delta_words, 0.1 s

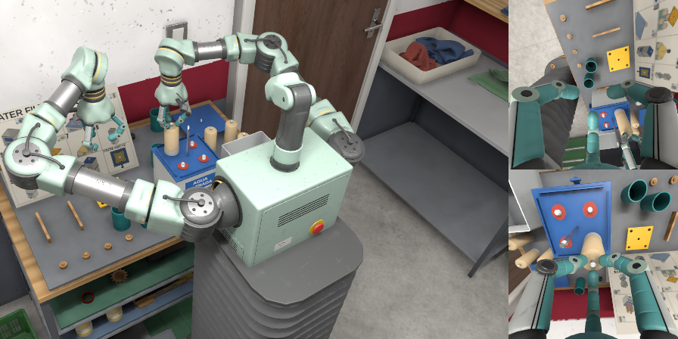R -151 971 1214, 0 100 0, -100 0 0, 21, tips 0 -19 145, 16 9 145, -16 9 145. L -320 908 1024, 1 100 0, -76 0 65, 43, tips 0 30 132, 26 -15 132, -26 -15 132. Base. Camera 2065, 7 68 73, 99 -11 0

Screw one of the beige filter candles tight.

R up 2 ccw 25 open 18t500491501i508505502m491505502 L right 0t500500500i500500500m500500500 B500500500
